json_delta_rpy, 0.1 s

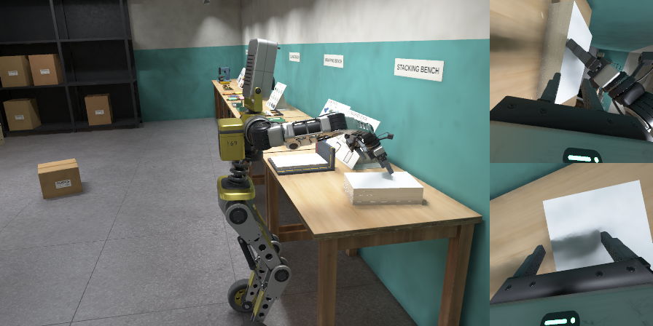R 653 -89 113, 48 -15 -86, -16 -98 9, 107. L 595 37 153, 18 -85 -49, -8 -51 86, 41. Base. Camera -162 -1706 700, 9 95 -30, 99 -10 -4

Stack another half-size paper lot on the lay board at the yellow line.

{"right": {"position": {"x": -0.3, "y": 0.2, "z": -6.5}}, "left": {"position": {"x": 0.0, "y": -0.7, "z": -0.8}}}
